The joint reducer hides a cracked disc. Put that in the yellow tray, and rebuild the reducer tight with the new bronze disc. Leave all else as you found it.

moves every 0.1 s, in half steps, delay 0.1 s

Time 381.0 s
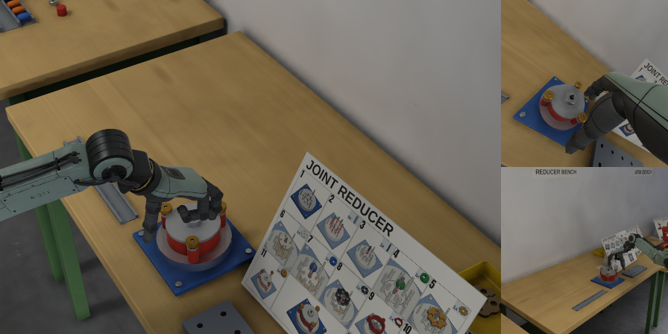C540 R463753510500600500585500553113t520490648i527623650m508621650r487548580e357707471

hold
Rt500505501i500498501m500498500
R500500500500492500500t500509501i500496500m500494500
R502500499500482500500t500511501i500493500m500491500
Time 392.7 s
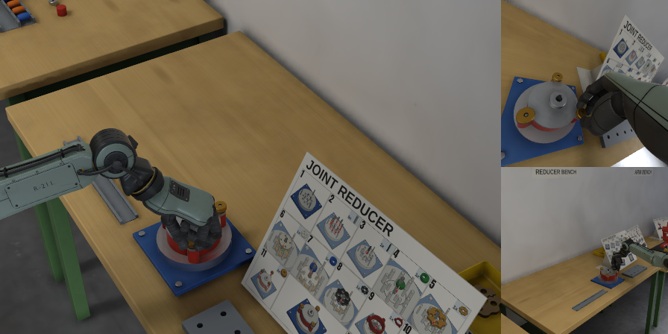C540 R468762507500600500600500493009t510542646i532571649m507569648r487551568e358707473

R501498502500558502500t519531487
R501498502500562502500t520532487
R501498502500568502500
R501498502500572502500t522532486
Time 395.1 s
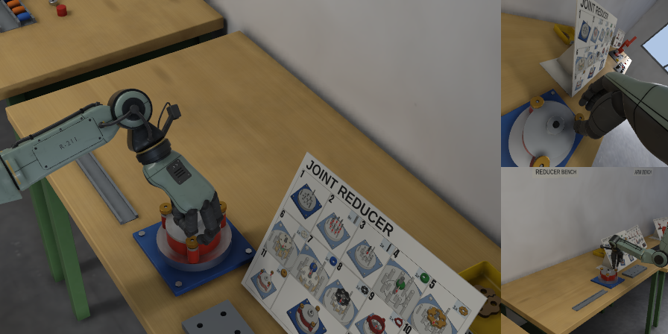C540 R470755510499600500581501441035t520529649i530583650m508583650r487548580e370705481

R512500519500434500500
R510500519500436498500
R512500519502438499500
R510502517502440500500
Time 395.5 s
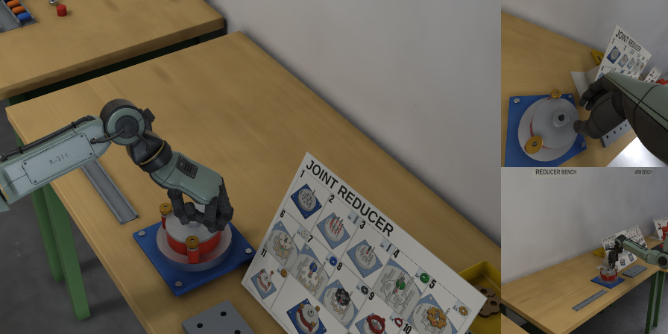C540 R472755515499600499599501488035t520529649i530583650m508583650r487548580e365706477

R510500517502442500500
R510500517502442499500
R510500517502442499500
R508500516502442500500
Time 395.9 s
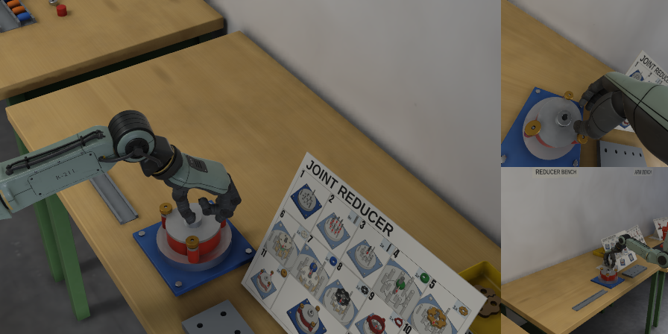C540 R475755518500600499595501533035t520529649i530583650m508583650r487548580e367706476

R510500517502442500500
R510500519502440500500
R512500519502438500500
R512500519500434500500
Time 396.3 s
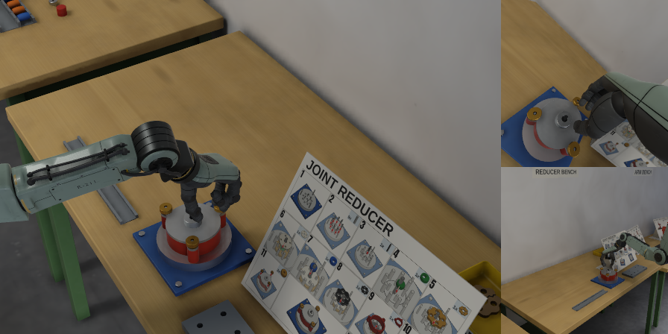C540 R477755523500600499570501571035t520529649i530583650m508583650r487548580e375705476

R512500519500432500500
R513500522501430502500
R513500522501428502500
R513498522501426502500
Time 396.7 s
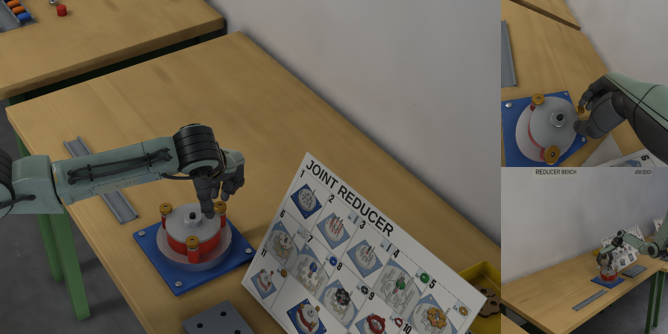C540 R480755527501600499524501597035t520529649i530583650m508583650r487548580e390699479

R512498519500432502500
R510500517500442502500
R505512514501462502500
R501524506500480500500
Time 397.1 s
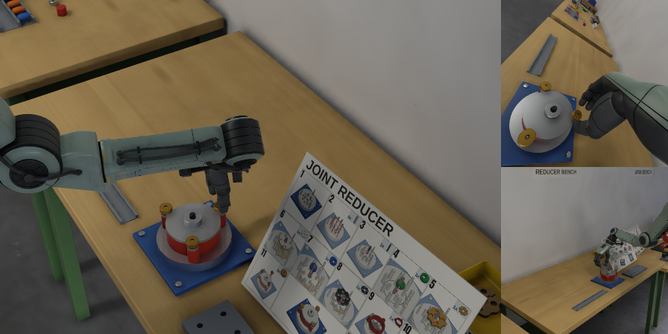C540 R482756531501600499477501597035t520529649i530583650m508583650r487548580e409688483

R500528502500492500500
R500524500t500501500i501499500m500498500
R500514498t500505500i501496500m500495500
Rt500508500i500492500m500492500
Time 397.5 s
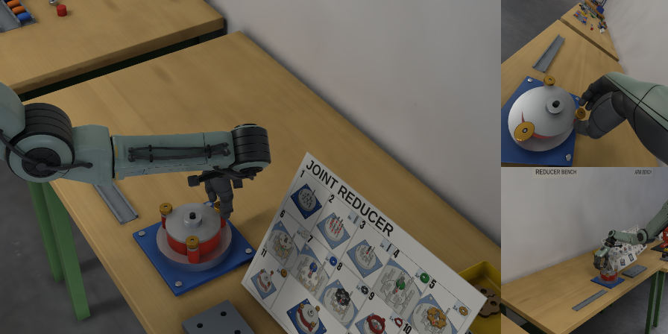C540 R482762532500600500471500596034t520529649i531582650m508582650r487548580e415684485

Rt499510500i500490500m500490500
Rt499510500i500495500m500494500
Rt500499500i500501500m500494500
Rt502514495i498492497m500493496r500500499
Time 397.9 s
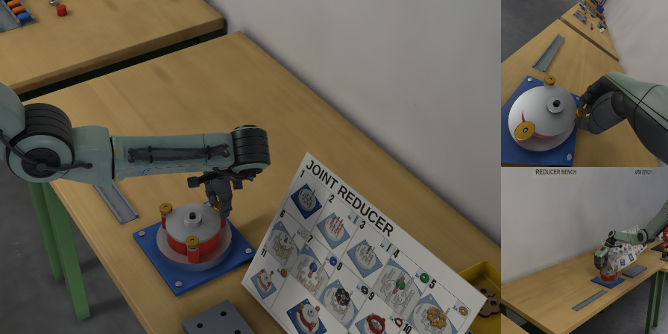C540 R482762532500600500471500596018t519537650i531575651m508573651r487548580e414684485

Rt504530488i497483494m499486492r500500496
Rt504532487i497482494m499486492
Rt504533486i497482493r500500496
Rt504530488i497482494m500490496r500500497
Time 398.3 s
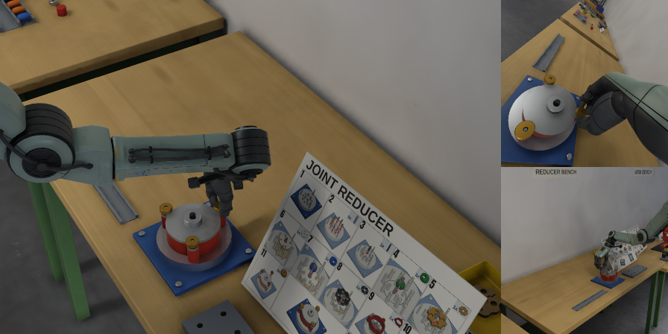C540 R482762532500600500471500596013t519539648i531575650m507569648r487548576e414684485

Rt506534485i497480492m500488494r500500497
Rt507538483i496477491m499486493r500500497
Rt507541480i496475490m499484492r500501497
Rt509540480r500501497
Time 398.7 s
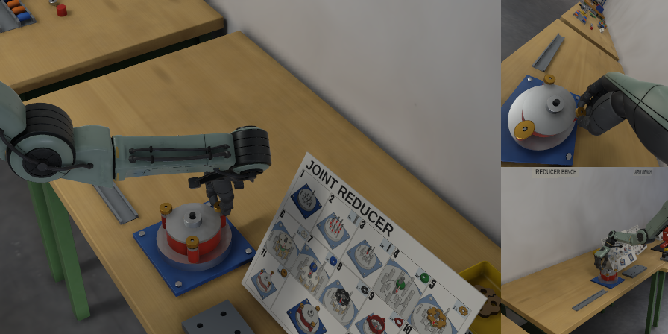C540 R482762532500600500471500596011t517541647i531575650m507567647r487548572e415684485

Rt510541480i495473489m500485493r500501497
Rt512539482m500486494
Rt513535484i492476490m499488494r500501498
R492500498500522500500t513531487i491480493m499489495r500502499
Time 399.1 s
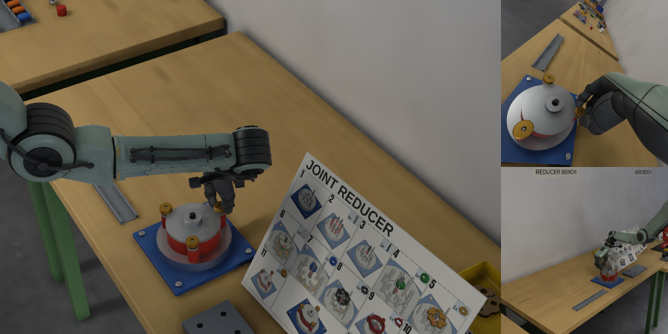C540 R483762532500600500472500596006t514544646i536572650m509566648r487550569e415684485

R492500498500548500500t514526490i492482493m499492496
R490500500498560500500t513522492i495483494m500495498r499501499
R490500500498566500500t512520493i496483494m500497498
R489500501500572500500t511519494i496483495m500498499
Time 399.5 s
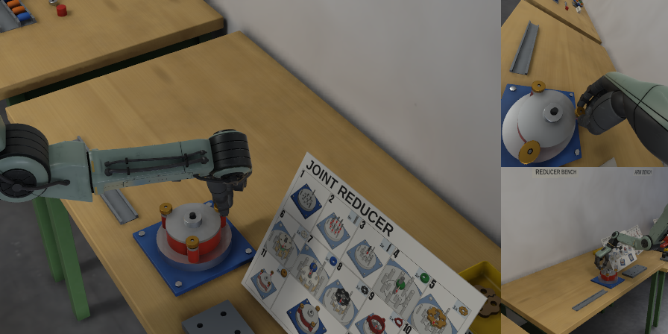C540 R483762531500600499507501600009t517542647i532575651m508565648r486552567e404692482

R491500504500570500500t510519494i496484495m500499499
R491502504500566500500t510521493i497481493
R493502504500564500500
R492502506500560500500t511524491i496480492m500498499
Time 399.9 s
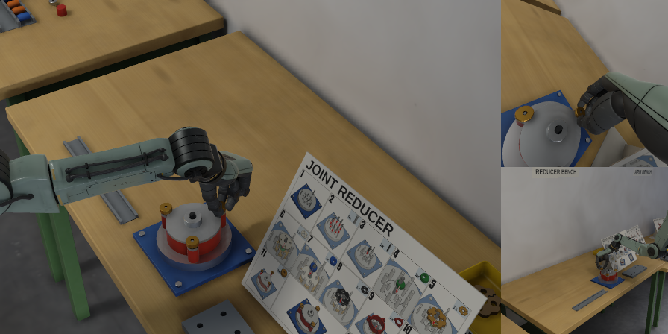C540 R482762531499600499556501583010t517541648i532575651m508566648r486552567e388700480

R492500506500556498500t512526490i495479492m500497498
R494500507500554498500t513527489m500496498
R496500507500554500500t513528489i496478492
R496500507500554500500t513529488
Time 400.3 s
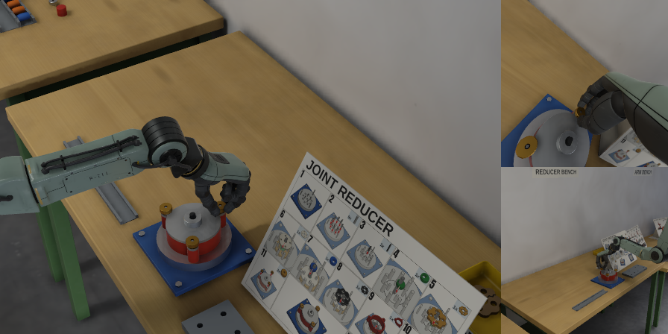C540 R482762531499600499586501552010t516541648i531575650m507566648r486552567e379703480

R496500507500554500500
R498500510500554500500t514528489
R498500510500554500500t515527489
R500500508500556500500t517526490i497480493
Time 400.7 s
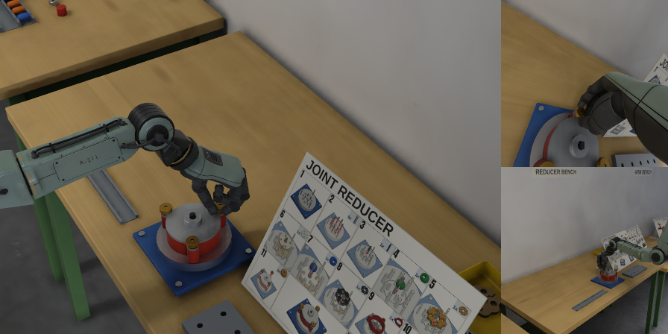C540 R481762531499600500599501514010t514542647i531575650m508567648r486552567e376704482

R500500508500558500500
R500500508498562500500m500496498
R502500509498564500500t519524491m500496499
R502500509500568500500
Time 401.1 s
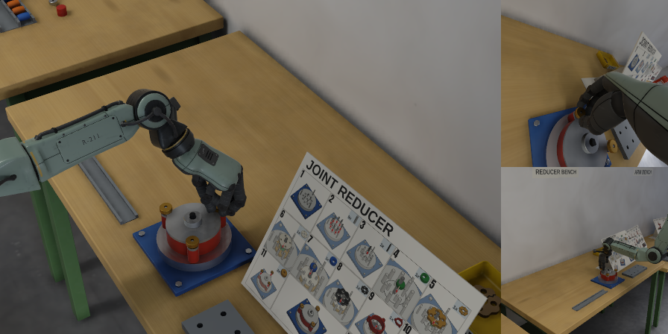C540 R481762531499600500595501470009t512542647i532574650m508568648r486552567e379702488

R502500509500574500500t520523492i495482493
R505498514500572500500t509519494i497486496m500494497
R509498515498546500500t509517495i497487496m500497498
Rt511514496i498488496m500499499
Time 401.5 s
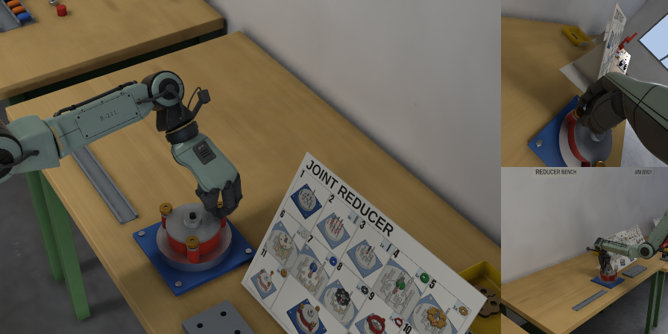C540 R480762531500600501569501427003t509546646i531573651m508563647r486552567e387697497

Rt512510497i498490496m500500499
Rt513508498i498490497
Ri498491497m500501500
Rt512502500i498495498m500504501r501499503
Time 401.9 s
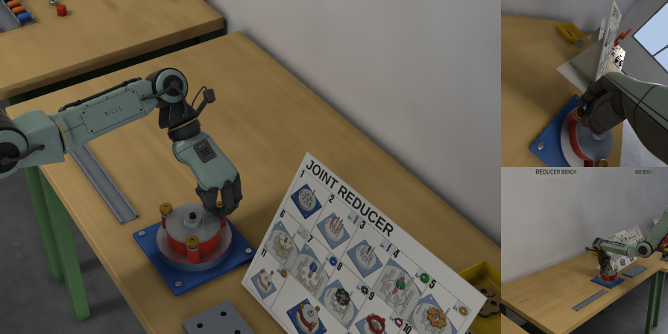C540 R480762531499600500567500425003t508546645i532573650m508564646r486552567e389695499

R510498511t512492502i499503499m500512502r501497507
Rt511485503i500508500m500516503r500499509
Rt512487503i500508500m500514502r500500508
Rt506492501m500508501r500499506
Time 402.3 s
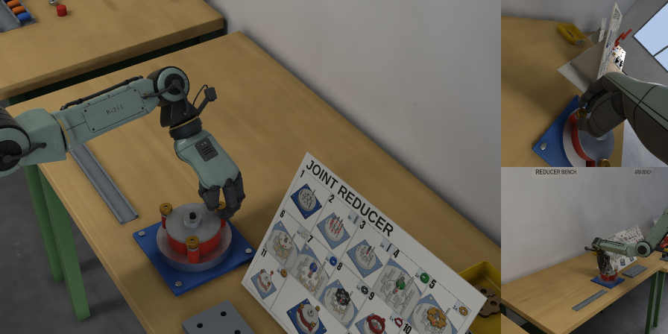C540 R481762532500600500567500426026t518534648i531579650m508578649r486550575e390695500

Rt501497500m500503500
Rt499500500m501500500
R500498498m500499500
R500498498
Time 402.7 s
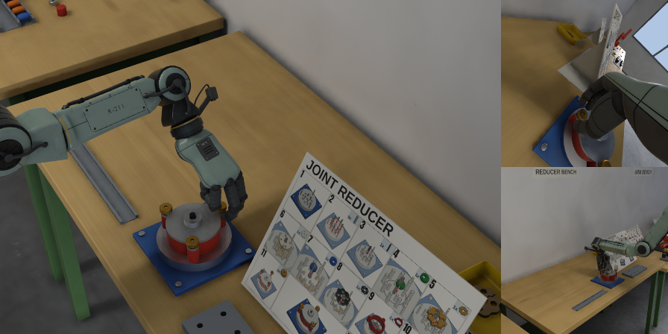C540 R482762532500600500567500425034t520529649i531582650m508583650r487548580e390695500

R500498500
hold
hold
R500488500
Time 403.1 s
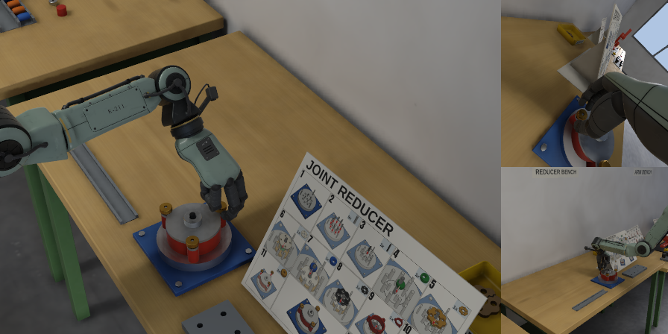C540 R482762532500600500567500425033t520530649i531582650m508582650r487548580e390695500

R498476500500498500500t500499500i500501500m500501500
R496470499500490500500
R492472500500476500500
R484482498502454500500
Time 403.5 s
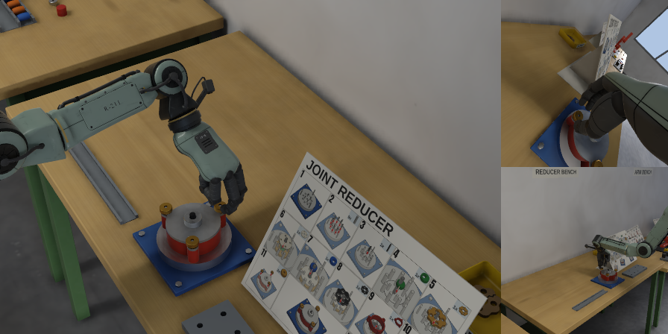C540 R481756532500600500571500429035t520529649i531583650m508583650r487548580e389696499

R476494498502436500500
R476500498500432500500
R476500498500432500500
R476502498500432500500
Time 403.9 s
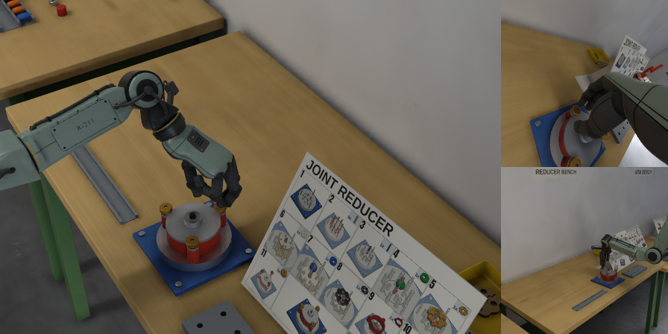C540 R476755532499600500595501469035t520529649i531583650m508583650r487548580e378702489

R478502499502436499500
R480500497502440499500
R480500497502442500500
R482500500502444500500
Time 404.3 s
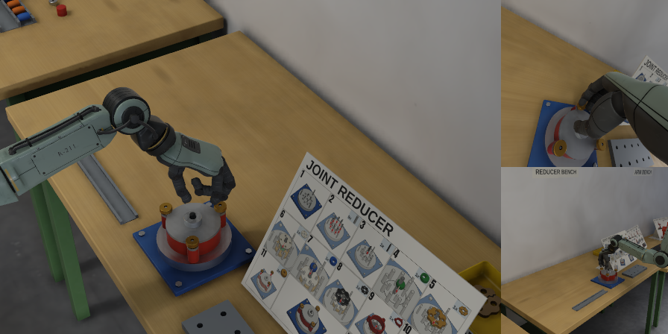C540 R471755531500600499598500518035t520529649i531583650m508583650r487548580e369705480

R480502499502444500500
R480500499502442500500
R480500499500442500500
R480502499500442502500
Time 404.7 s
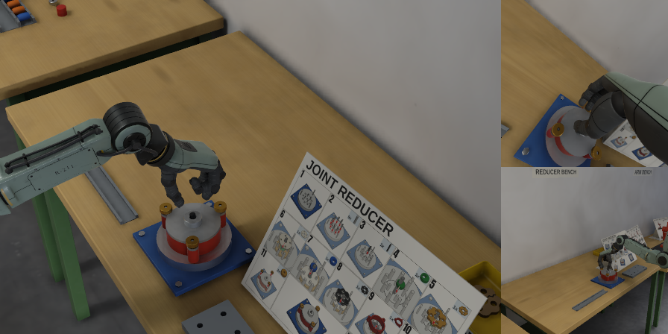C540 R467755531500600499581500558035t520529649i531583650m508583650r487548580e366706477

R480502499501440502500
R480500499501438502500
R480500499501436502500
R476502498500432502500
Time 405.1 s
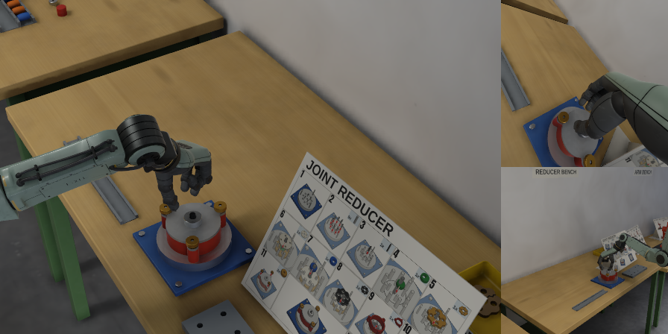C540 R462755531501600499546500589035t520529649i531583650m508583650r487548580e370705476

R474500498500426502500
R474500498500426502500
R478500499500432502500
R484506498499448504500
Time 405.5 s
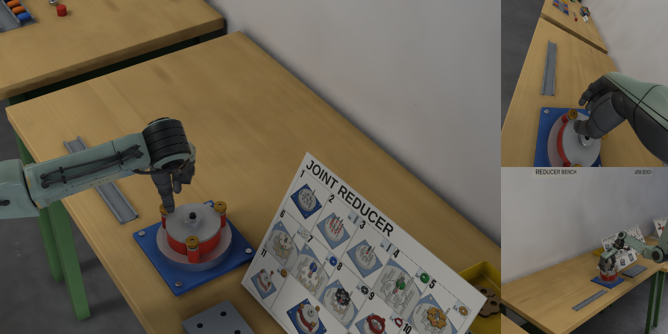C540 R457755531502600500492501600035t520529649i531583650m508583650r487548580e379703478

R490520500499470504500
R494530499500486502500
R496528499500494502500
R498520500t500503500i500498500m500498500
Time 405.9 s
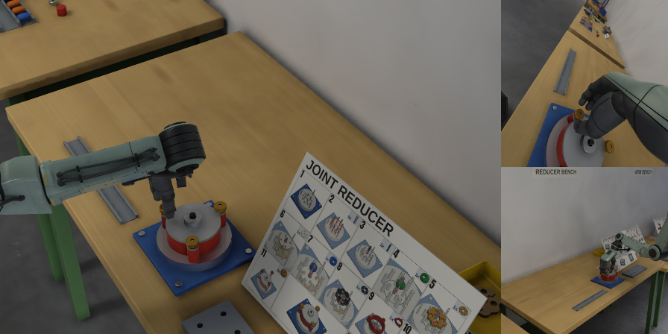C540 R455759530501600500472501596035t520529649i531583650m508583650r487548580e385701480

R500510500t500507500i500494500m500494500
Rt500509500i500491500m500491500
Rt500511500i500489500m500490500
Rt500503499i499499499m500499499
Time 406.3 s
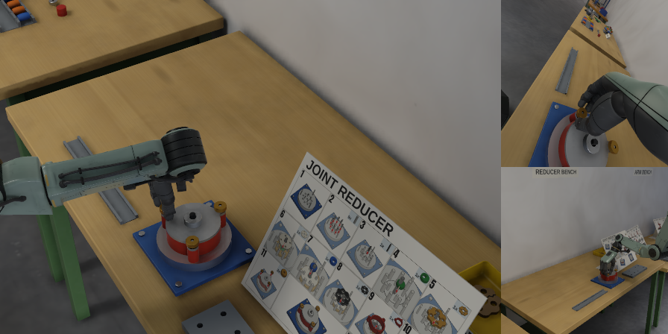C540 R454762530500600499471501596020t520537649i531576650m508576650r487548580e385701480

Rt501514495i498494497m500495497r500500498
Rt503530487i497486494m499487493r500500496
Rt506541480i497479492m499480491
Rm499481491r500500496
